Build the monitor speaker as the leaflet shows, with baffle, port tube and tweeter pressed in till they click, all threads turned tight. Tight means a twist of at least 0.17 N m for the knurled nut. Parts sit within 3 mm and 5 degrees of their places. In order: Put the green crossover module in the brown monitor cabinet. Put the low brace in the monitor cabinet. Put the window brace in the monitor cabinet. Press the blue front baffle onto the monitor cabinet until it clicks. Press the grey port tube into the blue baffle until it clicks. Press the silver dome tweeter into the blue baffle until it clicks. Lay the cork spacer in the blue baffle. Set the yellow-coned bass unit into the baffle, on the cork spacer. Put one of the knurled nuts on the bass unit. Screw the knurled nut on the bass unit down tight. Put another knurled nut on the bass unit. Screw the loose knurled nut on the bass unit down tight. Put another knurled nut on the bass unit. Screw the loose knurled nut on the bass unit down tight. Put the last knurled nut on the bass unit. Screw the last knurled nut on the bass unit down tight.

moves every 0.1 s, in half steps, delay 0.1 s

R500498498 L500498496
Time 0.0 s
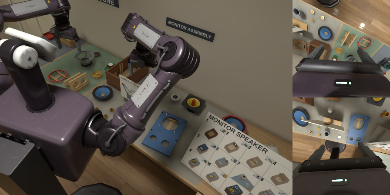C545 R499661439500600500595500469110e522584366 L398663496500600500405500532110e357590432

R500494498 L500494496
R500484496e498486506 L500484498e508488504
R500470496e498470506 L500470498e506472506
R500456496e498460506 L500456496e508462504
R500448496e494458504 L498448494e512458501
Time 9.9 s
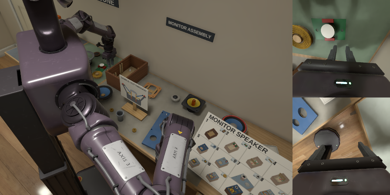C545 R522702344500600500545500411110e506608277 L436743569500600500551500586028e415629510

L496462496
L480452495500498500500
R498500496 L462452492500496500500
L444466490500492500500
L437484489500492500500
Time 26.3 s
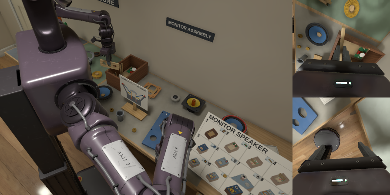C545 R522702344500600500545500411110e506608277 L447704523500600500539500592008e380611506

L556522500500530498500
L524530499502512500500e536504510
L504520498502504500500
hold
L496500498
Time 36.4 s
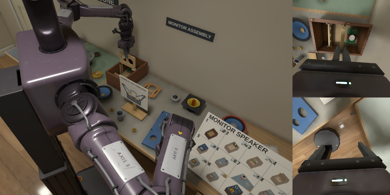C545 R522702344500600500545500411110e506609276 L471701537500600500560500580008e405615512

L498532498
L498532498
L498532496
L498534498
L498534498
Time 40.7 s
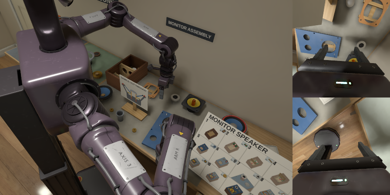C545 R523702343500600500545500411110e506608276 L528705455500600500537500593086e467608487

L512498373500490500500e553500422
Re504496504 L513506377498492500500e548498416
L511532389498492498500e544522416
L508564408500494500500
L504588446500496500500
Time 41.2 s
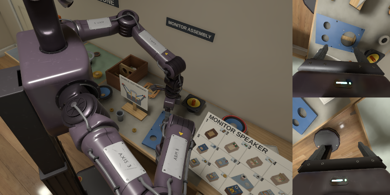C545 R523702343500600500545500411110e506608277 L532708421500600500529500596086e480610465

L499596480
L498580498
L496554502
L496526502
hold
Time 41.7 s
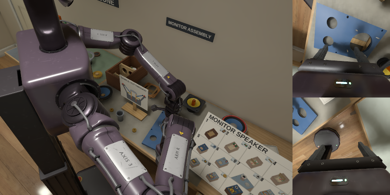C545 R523702344500600500545500411110e507607277 L533730413499600500527500596086e482624453

hold
hold
hold
hold
L496498504
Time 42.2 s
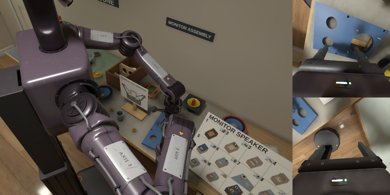C545 R523702343500600500545500411110e507607277 L533731413500600500527500596086e482625453

L494498506
hold
hold
L498516502
L498534502
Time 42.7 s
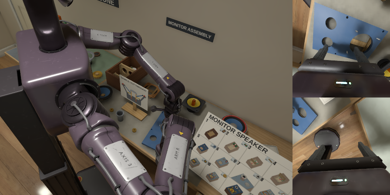C545 R522702343500600500545500411110e507607277 L533731414500600500527500596086e482625454

L496540500
L496538500
L496536500
L496532500
L496518500
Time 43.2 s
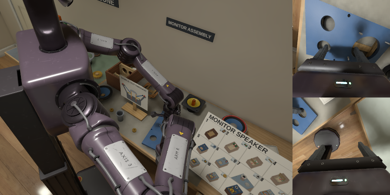C545 R523702343500600500545500411110e507607277 L533742414499600500527500596086e481632449

hold
hold
L496498502500500498475
hold
L496498502500500500500
hold
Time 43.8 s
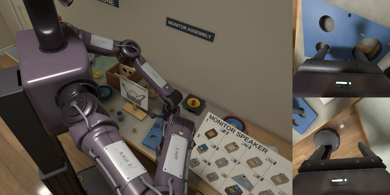C545 R523702343500600500545500411110e507607277 L533744414500600500527500596086e480633449

hold
hold
hold
hold
L498474500
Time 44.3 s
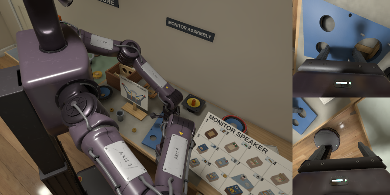C545 R523702343500600500545500411110e507607277 L533744414500600500527500596073e480633448

L498444500
L498412502
L496388502e509434534
L496372502e509426530
L496368500e501424526
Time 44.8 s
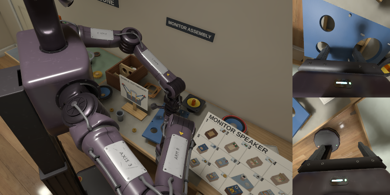C545 R523702344500600500545500411110e506608277 L533723414500600500527500596073e482623456

L496368500e501408514
L496368500e498396500
L496368500e492392492
L494370506500504500500e482388491
L485378529500518500500e466392508
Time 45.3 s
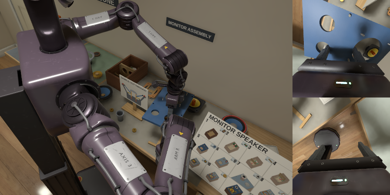C545 R523702343500600500545500411110e506608277 L533687414500600500527500596073e480597461

L470396555500536500500e455414530
L456434586500558500500e446440556
L447470610500574502500e439460571
L443490621500578502500e435476573
L443496619502580500500e431484569
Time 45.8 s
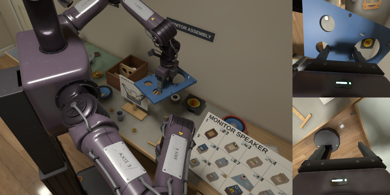C545 R522702344500600500545500411110e507608277 L523669435500600499571501571073e466575474

L443496615502580500500e429482559
L441496615502580500500e426480551
L441496615502580500500e424498553
L443496617500580500500e426512553
L441498619500580500500e426520549
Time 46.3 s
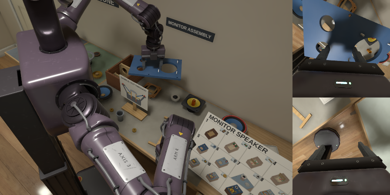C545 R522702343500600500545500411110e506608276 L508669467500600500600500501073e445572492

L441498619502582500500
L441502617502582500500e431522533
L441504613502582498500e433526529
L435516609502580500500e435532527
L431524605502578500500e437544527
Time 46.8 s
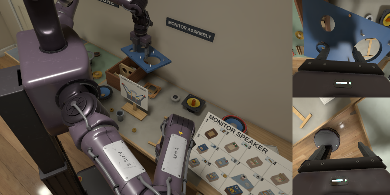C545 R522702344500600500545500411110e506608276 L493670500500600500571500430073e423577504

L426540597500578500500e437556525
L424550589500576500500e441556519
L422558582502572500500e441562515
L421564574502568498500e442568511
L421570568500566500500e446562504
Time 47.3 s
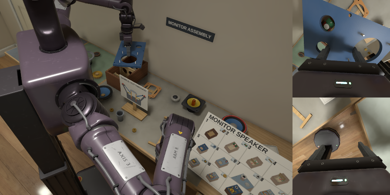C545 R522702344500600500545500411110e506608276 L472684526500600500507500400073e405592510

L423574563500564500500e460550500
L438580551500550500500e478542501
L458584536502534500500e498538504
L479570517500520500500e508526506
L494548502500508498500
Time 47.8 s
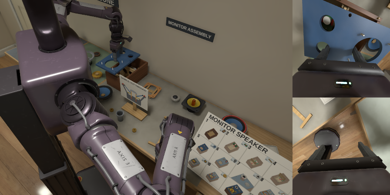C545 R522702344500600500545500411110e506608277 L455707540499600500461500408073e395607511

L502522496
hold
hold
hold
hold
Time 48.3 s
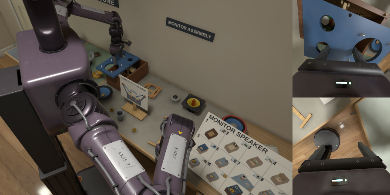C545 R522702344500600500545500411110e506608277 L456712540500600500459500409073e396609511

hold
L500496496
L502496494
L502496494
hold
hold
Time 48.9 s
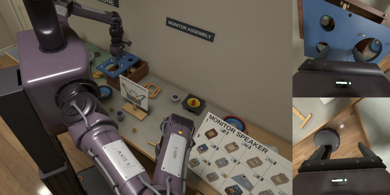C545 R522702344500600500545500411110e506608277 L456712540500600500459500409073e396609511

L502496498
L514498499
L530500503
L542502506
L546502506
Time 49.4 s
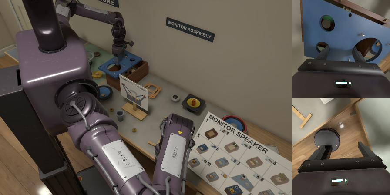C545 R522702344500600500545500411110e506608277 L461713541500600500460500409073e400609512

L540502506
L532502505
L516506501
L504510500
L500506498
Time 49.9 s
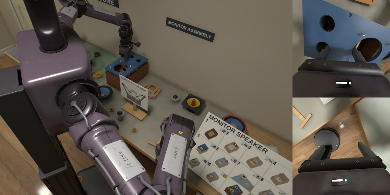C545 R522702344500600500545500411110e506608277 L470715542500600500459500409073e411609512

hold
hold
hold
L498500498
L498504498
L498508496
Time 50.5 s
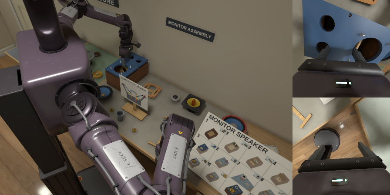C545 R522702344500600500545500411110e506608277 L470717543500600500460500409073e412610512

L500508496
L500506498500500500500
L500506496
L498504496
L498496498
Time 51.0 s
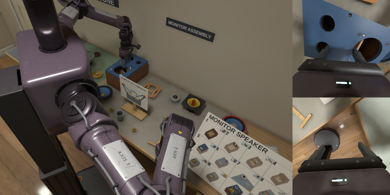C545 R522702344500600500545500411110e506608277 L470719543500600500459500409073e413611512

hold
hold
hold
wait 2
L498502496
L498506496
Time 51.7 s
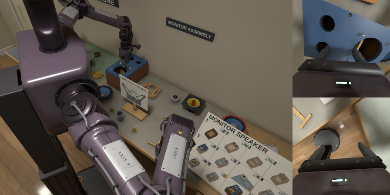C545 R522702344500600500545500411110e506608277 L470719543500600500459500409073e413611512

L498512496
L498516496
L498516496
hold
hold
L498506496
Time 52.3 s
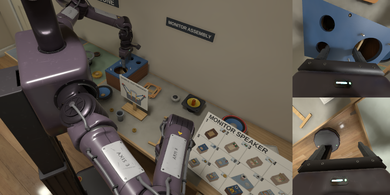C545 R522702343500600500545500411110e506608277 L469719543500600500459500409073e414611512

L498500496500500500510
L500498496
hold
hold
hold
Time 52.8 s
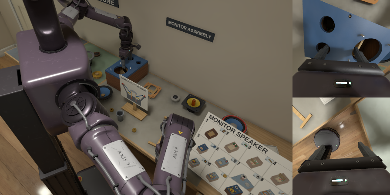C545 R522702344500600500545500411110e506608277 L470719542500600500459500409083e413611512

hold
L496498498
hold
hold
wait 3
L498498500
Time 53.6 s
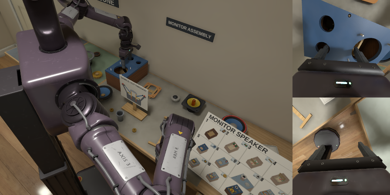C545 R522702344500600500545500411110e506608277 L470719542500600500459500409083e413611512

hold
hold
hold
L498480496
L500460490500500500485
L503444474500498500500
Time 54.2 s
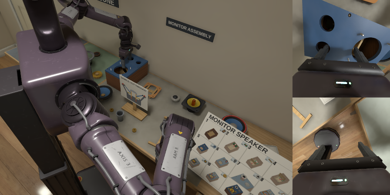C545 R522702344500600500545500411110e506608277 L469718542500600500459500409083e412611512

L504438454500496500500
L507450426500494500500
L508468406500492502500
L510478407500492502500
L511482421500492500500
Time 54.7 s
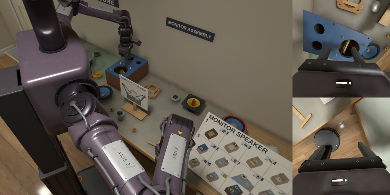C545 R522702344500600500545500411110e506608277 L471705527500600500463500407068e404607512

L505488440498494500500
L502492458498496500500
L499496480
L498498494
hold
